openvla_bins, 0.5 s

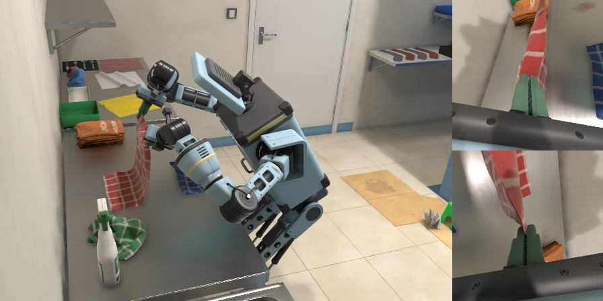R -348 -139 1825, -50 82 26, -80 -34 -50, 2. L -277 -30 1629, -56 15 82, 80 35 48, 2. Base. Camera 1887, 3 -89 -46

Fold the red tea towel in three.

128 128 128 128 128 128 0 128 128 128 128 128 128 9 128 128 128
